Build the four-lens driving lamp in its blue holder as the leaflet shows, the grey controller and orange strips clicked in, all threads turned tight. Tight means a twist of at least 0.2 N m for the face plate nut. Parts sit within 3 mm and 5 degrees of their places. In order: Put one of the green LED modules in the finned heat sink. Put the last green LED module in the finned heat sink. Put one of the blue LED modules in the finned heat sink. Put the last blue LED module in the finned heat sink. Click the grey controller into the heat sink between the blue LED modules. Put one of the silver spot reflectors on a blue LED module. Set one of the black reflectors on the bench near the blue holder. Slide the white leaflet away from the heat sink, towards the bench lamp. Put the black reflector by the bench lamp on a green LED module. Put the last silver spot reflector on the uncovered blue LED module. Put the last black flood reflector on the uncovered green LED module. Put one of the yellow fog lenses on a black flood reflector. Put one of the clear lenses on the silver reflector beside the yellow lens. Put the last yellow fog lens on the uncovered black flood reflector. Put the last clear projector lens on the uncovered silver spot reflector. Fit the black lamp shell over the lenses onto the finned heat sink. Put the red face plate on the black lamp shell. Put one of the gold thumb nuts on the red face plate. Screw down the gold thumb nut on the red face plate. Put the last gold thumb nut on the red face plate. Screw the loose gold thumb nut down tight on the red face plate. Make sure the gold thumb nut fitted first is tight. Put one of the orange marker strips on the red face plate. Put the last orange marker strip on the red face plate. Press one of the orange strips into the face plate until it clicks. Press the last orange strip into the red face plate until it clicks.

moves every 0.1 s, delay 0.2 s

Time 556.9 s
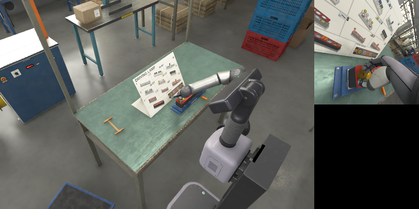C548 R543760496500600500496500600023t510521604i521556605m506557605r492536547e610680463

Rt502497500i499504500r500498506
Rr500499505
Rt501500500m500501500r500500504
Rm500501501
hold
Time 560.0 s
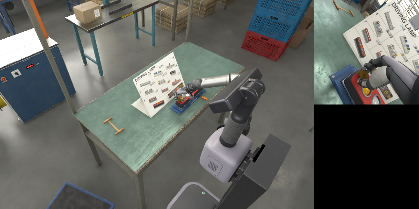C548 R542760496500600500411500546020t513522605i520554605m505555605r492534554e626686460

Rt501524491i498489496m500488495r500500498
Rt501522492m500489495r500500498
Rr500500498
R500500499i498490497r500500498
Rr500501498
Rt501523492m500489496r500501498
hold
R500500500500501500500
R500500501500508500500r500501499
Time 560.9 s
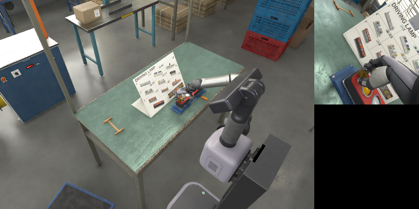C548 R542760496500600500411500546019t513522605i520554605m505555605r492535548e626686460

R500500501500520500500e496495500
R500500501500524500500t501524492i498488496m500488495
R500500501500518500500t502526490i498487496m499486494
Rt504529488i498486495m499484493
Rt505530487
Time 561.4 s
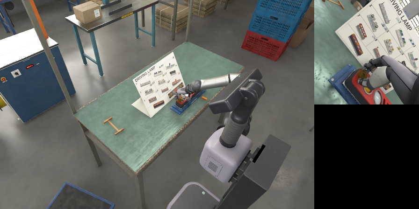C548 R542760496500600500422500563019t511523604i520553605m506555606r492536547e626685460

Ri497486495
Rt506530487
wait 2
R500500500500507499500
R500499501501512500500
R500499501501512500500
hold
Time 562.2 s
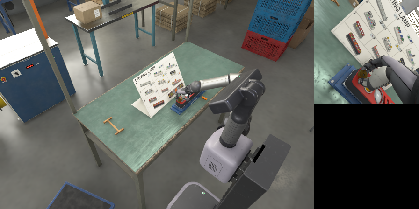C548 R542760496500600500426500567018t510523604i521553605m505554605r492536547e625684460

Rt509530487i497485494
hold
hold
R500500501500506500500
R500500500500511500500
R500499500500510500500
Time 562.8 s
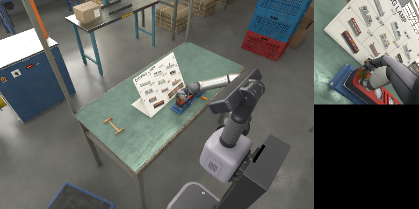C548 R542760496500600500433499574017t509523604i522553605m505554605r492536547e624684461

R500499501500506499500t511530487m500484492
hold
hold
hold
Rt512531487i495485494m497485493
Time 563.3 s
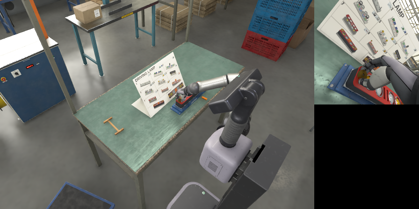C548 R542760496500600500441500581018t509523604i522552605m507554605r492536547e623684461

hold
Rt510524491i497488496m498488495
R500500500t503509498i500495499m500496499
Rt499499500i502500500m501501500
Rt499498500i501502500m501502500
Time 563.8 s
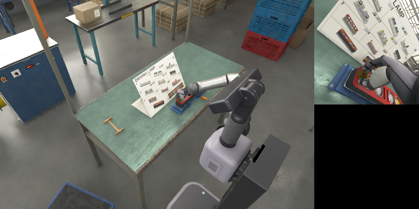C548 R542760496500600500441500581018t511523604i521553605m505554605r492536547e623684461

Rt500497500i500503500m501503500
Rt500497500i500504500m501504500
Rt502493500i499509500m500508500r500499504
Rt502495500i499507500r500498505
Rt502497500i498505500m499504500r500498506
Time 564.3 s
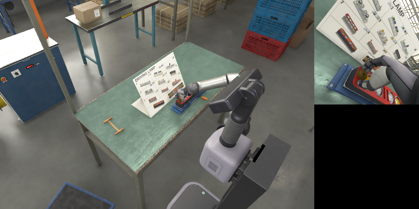C548 R543760497500600500441500581027t510518605i522557605m507558606r492536547e623684461

Rr500499504
Rt501500500r500500503
Rt501501500r500500502
hold
hold
R499499498500492500500t500501500i500499500m499499500
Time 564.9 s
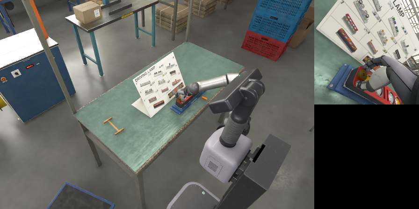C548 R542760497500600500441500581036t512515605i520564605m506563606r492534555e623684461

R499499498500484500500
R499499498500475500500
R499500498500471500500
R499499499500470500500e505504499
R499499499500472500500
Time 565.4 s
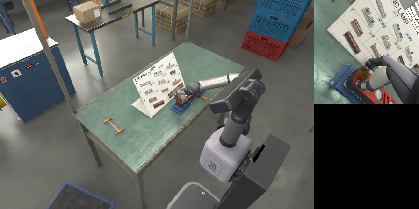C548 R542760496500600500426500568035t512516605i520563605m505563606r492534555e624684460

R499499499500477500500
R500499499500482501500
R500499499500489500500
hold
hold
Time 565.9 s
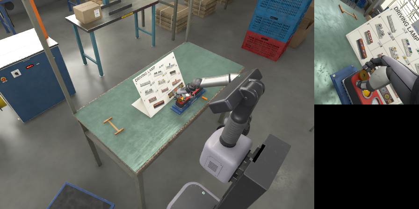C548 R542760496500600500407500538034t512516605i520563605m505563606r492534555e626686460

Rt500504500i500495500m500495500
Rt500505500m500494500
Rt500505500i500494500m500494500
Rt500505500i500494500m500494500
Rt500505500i500494500m500494500
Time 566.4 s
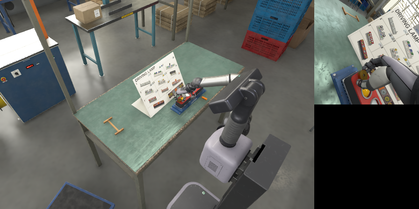C548 R542760496500600500406500535027t512519605i520559605m505558606r492534555e626687460

Rt500499500i500494500m500499500
Rt501507498i499496499m500496498
Rt502522493i498491497m500489495r500500498
Rt504533486i497486494m500484492
Rt503526490i498488495m500487494r500500497
Rt503525491
